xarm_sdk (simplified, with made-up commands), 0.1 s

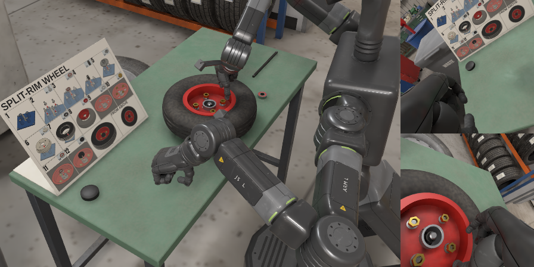R 411 -39 126, -7 -5 -100, 59 -81 0, 34, tips 15 13 124, 15 80 125, 6 44 74, -10 40 66, -21 39 60. L 372 421 169, 0 0 -100, -100 0 0, 9, tips 18 -30 106, 18 -65 108, 6 -43 74, -10 -40 66, -22 -39 59. Base. Camera 42 1039 940, 29 -69 -66, -92 -39 0
right.set_servo_cartesian([410.5, -39.0, 125.6, -179.8, 5.0, 35.9])
right.set_gripper_position(299)
right.move_thumb(14.9, 12.8, 124.3)
right.move_index(15.0, 79.7, 125.2)
right.move_middle(6.1, 43.5, 74.4)
right.move_ring(-9.9, 40.1, 66.2)
right.move_little(-20.8, 38.7, 59.8)
left.set_servo_cartesian([372.2, 421.1, 169.0, -179.7, 0.0, -90.0])
left.set_gripper_position(83)
left.move_thumb(17.6, -29.5, 106.2)
left.move_index(17.9, -64.6, 107.7)
left.move_middle(6.4, -43.3, 74.0)
left.move_ring(-9.9, -40.5, 66.1)
left.move_little(-21.5, -38.7, 59.3)
base.move(0.0, 0.0, 0.0)

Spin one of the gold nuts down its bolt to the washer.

right.set_servo_cartesian([410.2, -38.6, 122.8, -180.2, 4.1, 35.8])
right.set_gripper_position(256)
right.move_thumb(14.9, 15.7, 124.3)
right.move_index(15.0, 74.6, 125.2)
right.move_middle(6.8, 43.8, 74.0)
right.move_ring(-9.9, 40.1, 65.9)
right.move_little(-21.1, 38.8, 59.5)
left.set_servo_cartesian([372.3, 421.3, 168.9, -179.7, 0.0, -90.0])
left.set_gripper_position(85)
left.move_thumb(17.5, -29.9, 106.3)
left.move_index(17.9, -63.7, 107.7)
left.move_middle(6.4, -43.3, 74.2)
left.move_ring(-9.9, -40.3, 65.6)
left.move_little(-21.5, -39.0, 58.7)
base.move(0.0, 0.1, 0.0)
